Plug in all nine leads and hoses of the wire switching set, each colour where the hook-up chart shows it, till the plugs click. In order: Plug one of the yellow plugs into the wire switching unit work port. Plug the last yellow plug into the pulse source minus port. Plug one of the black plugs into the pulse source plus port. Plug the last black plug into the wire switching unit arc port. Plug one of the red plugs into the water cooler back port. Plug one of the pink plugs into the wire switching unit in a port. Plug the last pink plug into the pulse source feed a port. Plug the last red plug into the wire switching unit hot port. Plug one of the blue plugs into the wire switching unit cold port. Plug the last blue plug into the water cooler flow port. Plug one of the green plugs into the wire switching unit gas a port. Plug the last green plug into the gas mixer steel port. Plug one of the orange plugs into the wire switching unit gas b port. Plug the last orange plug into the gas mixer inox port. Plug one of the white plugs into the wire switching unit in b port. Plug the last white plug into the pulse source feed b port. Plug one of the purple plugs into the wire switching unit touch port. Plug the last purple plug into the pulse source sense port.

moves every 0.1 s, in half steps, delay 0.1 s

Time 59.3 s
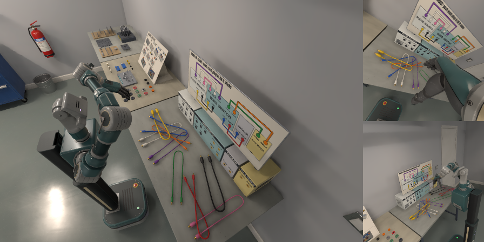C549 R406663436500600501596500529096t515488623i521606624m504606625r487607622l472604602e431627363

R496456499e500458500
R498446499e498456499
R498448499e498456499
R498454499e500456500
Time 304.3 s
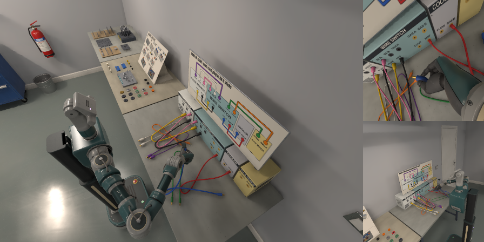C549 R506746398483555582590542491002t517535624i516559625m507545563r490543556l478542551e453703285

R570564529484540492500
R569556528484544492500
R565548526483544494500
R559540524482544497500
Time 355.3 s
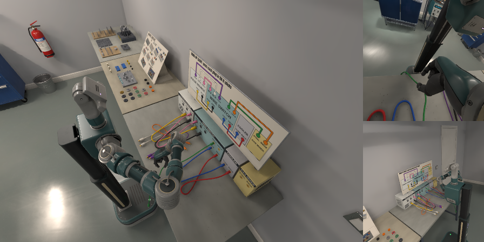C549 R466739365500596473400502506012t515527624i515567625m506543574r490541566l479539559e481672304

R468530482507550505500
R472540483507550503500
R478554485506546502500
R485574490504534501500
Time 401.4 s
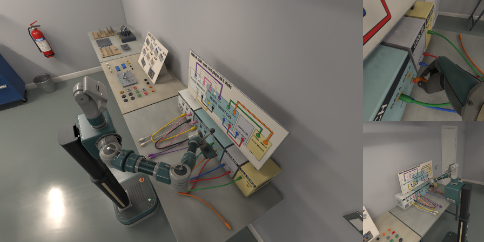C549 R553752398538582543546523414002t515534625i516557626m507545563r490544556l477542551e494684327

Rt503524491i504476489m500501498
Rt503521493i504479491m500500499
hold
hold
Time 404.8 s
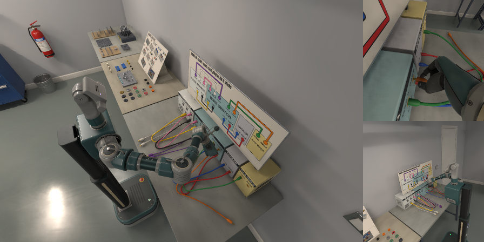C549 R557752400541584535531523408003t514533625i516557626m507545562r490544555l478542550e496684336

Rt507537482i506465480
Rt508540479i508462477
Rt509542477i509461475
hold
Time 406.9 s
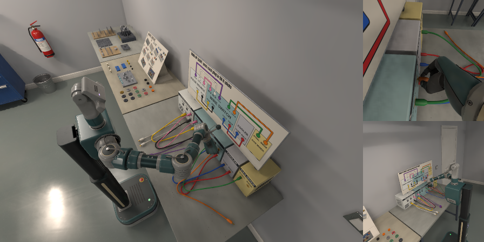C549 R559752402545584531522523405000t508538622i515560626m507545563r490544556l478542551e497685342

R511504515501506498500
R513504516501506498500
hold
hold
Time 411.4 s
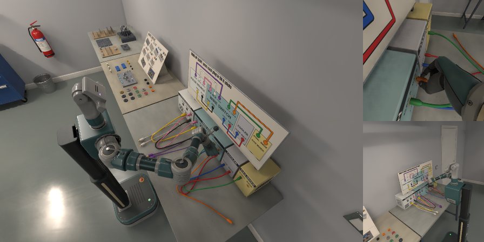C549 R558752401543582538537523410001t512535623i516558625m507545563r490541557l479540552e496684335

R517500517501506498500t510538480r500501499l500501499
R517500517501504498500
Rt509538480r500501499
hold
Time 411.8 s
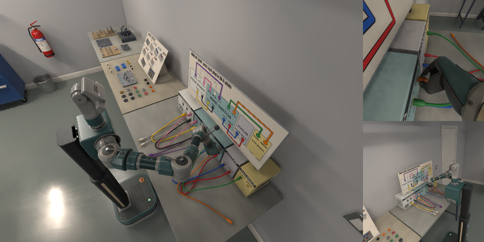C549 R559752402545582536533522408000t510536623i516559625m507545563r490542556l478541551e497684338

hold
hold
R502500505t506520493i504479492
R494498498t501500500i500499500
R496498499t500499500i499501500
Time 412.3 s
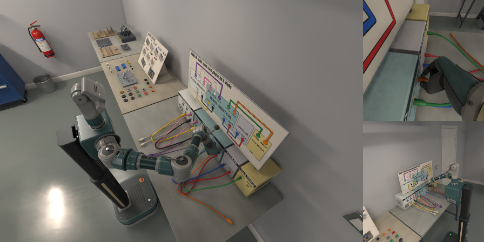C549 R559752402545582536533522408000t509536623i517559625m507545563r490543556l478541551e497684338

R498498499t499498499i498501499
Ri499501499
R494494500t500498500i499502500
R488482493t503490501i499508500m500500503r500500503l500500502
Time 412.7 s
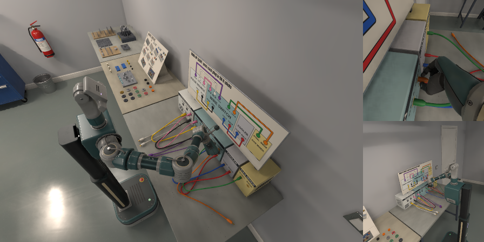C549 R560752402545582536533523408004t509534623i516562625m507545563r490543556l478541551e497684337

R479466481t504494501i499506500m500500504r500499504l500499503
R469450458500504500500t505493501i500506500m500497506r500498507l501498506
R463446435498510499500i500502500m499499506l500499504
R467452411494518498500m499501504r500501503l500500503
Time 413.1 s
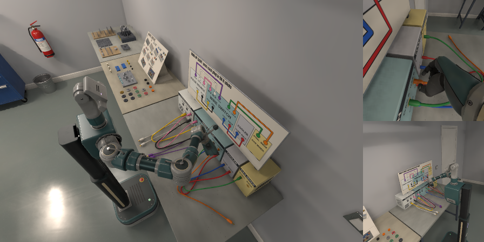C549 R556746397545582536532522408015t512526624i515569625m507544567r490541560l478540554e495681331

R475464397492526499500m500501504r500500502l500500502
R485476387492530499500t501499500m500500502r500500502
R494484385492530499500m500500502e470492442
R504490382492530499500m500500502r500499501l501500501
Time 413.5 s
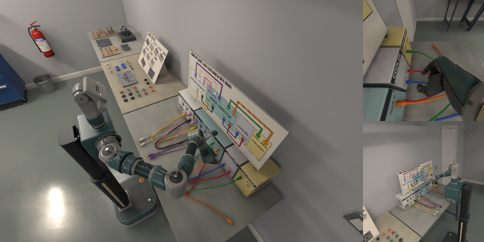C549 R551737375551582524517518403017t514524624i515570625m506543572r490541564l478540558e489678316

R509490384492530499500r500499501
R516494384491530501500l500500501
R522496384491530501500
R526500386491530501500
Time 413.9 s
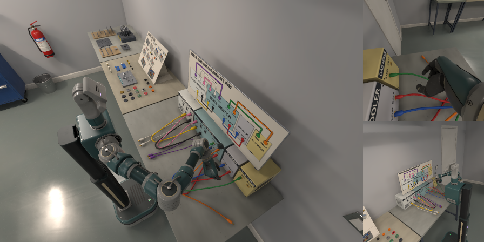C549 R553736350555583508496513401018t515524624i515570625m506543574r490540566l479540559e483678306

R529504387491530501500
R531508390491532501500
R533514390489534502500e505500508
R531528394488538504500
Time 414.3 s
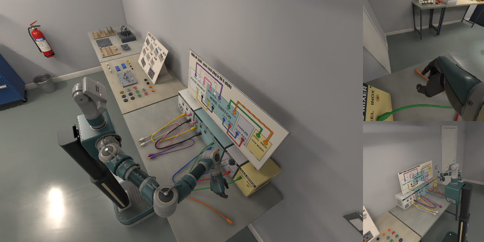C549 R560737325554584491474507404018t515524624i515570625m506543574r490540566l478540559e480680302

R531544405490540503500
R523576432490536503500
R514598456492530504500
R505606481495518502500
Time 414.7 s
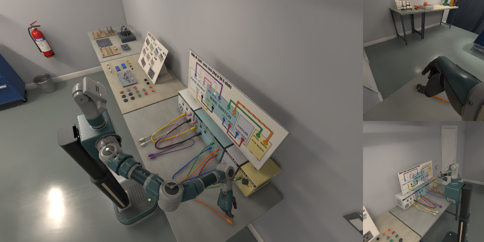C549 R566747304546584471448499414018t515524624i515570625m506543574r490540566l478540559e486683309

R498600493
R494578500
R495552502
R497526503
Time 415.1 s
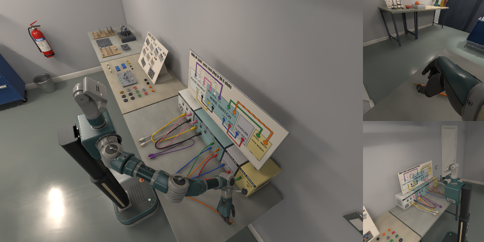C549 R567768300542584465441496419018t515524624i515570625m506543574r490540566l478540559e490694319

R497510503
hold
hold
hold
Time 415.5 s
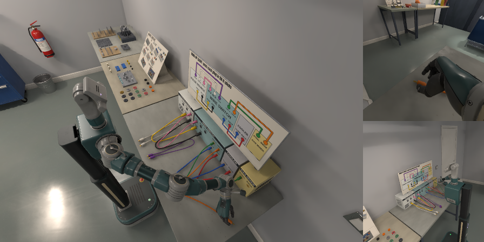C549 R567772301542584466442496419018t515524624i515570625m506543574r490540566l478540559e491696321

hold
R497506501500502500500t500502500i500497500
R497518503t500503500
R499526504500502500500t501514497i502486496m500500498r500500498l501500499
R497528503t500499500i500499500m500501500r500500501l501499500
R495528502t501508498i501491498m500500499r500500499l500500499
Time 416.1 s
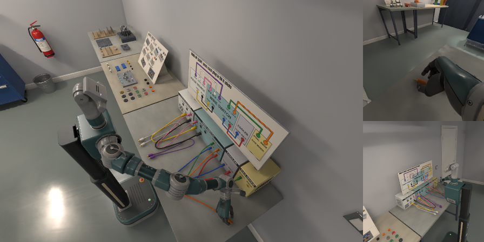C549 R568776301541584465441496420010t515528623i516565625m506543574r490540565l478540559e491699324

R494524500t500495502i499506502m500500501r500500501l500500501
R496514500t500504500i500497500m499500500r500500499l500501500
Rt499494502i499506502m500500501r500500501l500500501
Rt497493502i499504501
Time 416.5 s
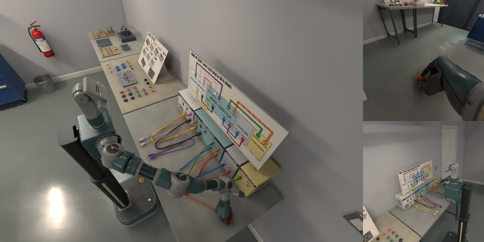C549 R567780301542584465440496420006t517532623i516563625m506543574r490540565l479539559e491702326

R498504499500500500500t497492502
Rt497498501i500498500
Rt498502501i500495500
Ri500494500
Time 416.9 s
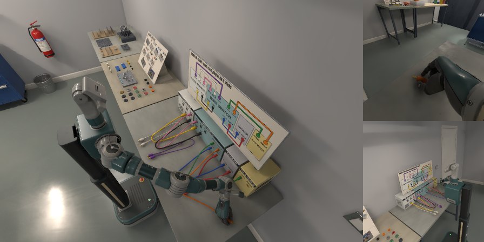C549 R567780301542584465440497420008t517531624i515565626m507543574r490540566l478539560e491702326

Rt498503501i501494500
Rt498500500i500497499
Rt500515495i503483494m500500498r500501498l500500499
Rt501529487i506469485m500500497r500500497l501500497
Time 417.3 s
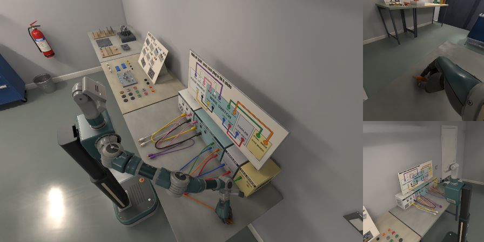C549 R567780301542584465440497420003t517534625i516562626m507543574r490540566l478539560e492702326

Rt503538479i508462477m500500497
Rm500500497r500500497l501501497
Rt503538479i508462477m500500497r500500497
R496502500i508462478m500500497r500500497l500500498
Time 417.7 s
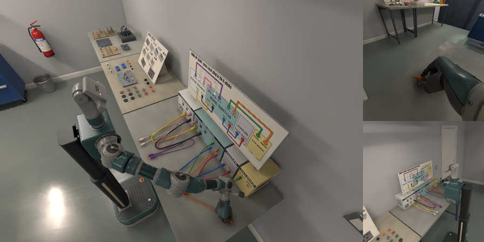C549 R568780301542584465440497420001t518536624i516559625m507544571r490540563l479540556e492702327

R496498499m500500497r500500497l500500498
R496494499
R496492499m500500497r500501497l500501498
Rt502534482i508464479m500500497l500501498
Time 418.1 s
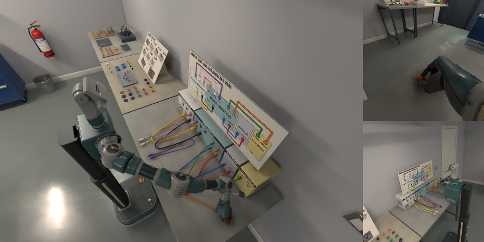C549 R568780301542584465440496420000t518536624i516560625m507544567r491540559l479540554e492702326

Rt501527488i506470486m500500497r499501498l500501498
Rt499519493i504478491m500500497r499501498l500501498
Rt499517494i503480493m500501498
R496498500r500501499
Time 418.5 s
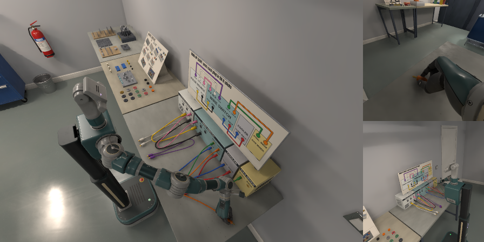C549 R568779301542584465440496420001t517536624i516560626m507544564r490541557l478542551e491702326

Rr500502500
R495488502
R495466502499496497500
R497442503500488496500
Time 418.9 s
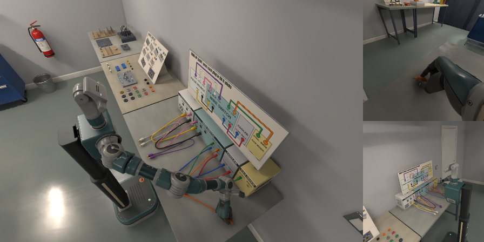C549 R568779301542584465440496420002t516535624i515559626m507545562r490543556l478542551e491701325

R498420506498478493500
R500416513499468491500t502521492i504479491
R500426517499460491500
R503442520499458491500t503525490i505475489
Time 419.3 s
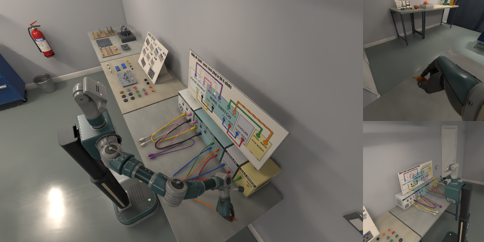C549 R568764303550581471453498412002t516535624i516559626m507545562r490543556l478542551e487690312

R504454525498458493500t503529487i506472486
R504462529500458494500i505473487
R505466532501456496500t501525490i504477490r500500499
R505470532504456500500t500519493i503482493
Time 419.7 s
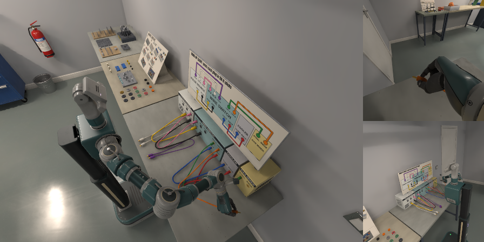C549 R570754308561579489482499402002t517535624i516559626m507545562r490543556l478542551e480685301

R504474534506456502500
R504478536507458503500t502519493
R503484537511458506500
R509490540513460511500t502523490i504478490e489492485
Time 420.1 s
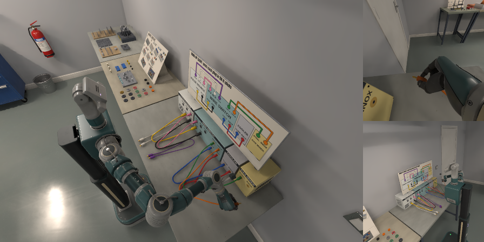C549 R571749316560579511514503401002t517535624i516559626m507545562r490543555l478542550e473684294

R518498543513460516500t501521492i504480492e499492502
R535506549512466513500
R554518555507474509500t501524490i501475489
R561518553504484506500t502528487i502471486
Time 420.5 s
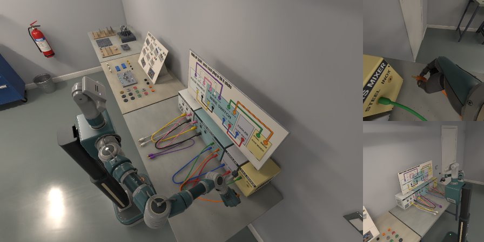C549 R575749326546582534540514409002t518535624i519559626m507545562r490543555l478542550e474683294

R551514540501492503500t503532485i504468483e547500556
R532504523t504535482i506465480e530500539
R512498509t504538479i508462477e516502519
R500498500t503536481i508464480e508502507
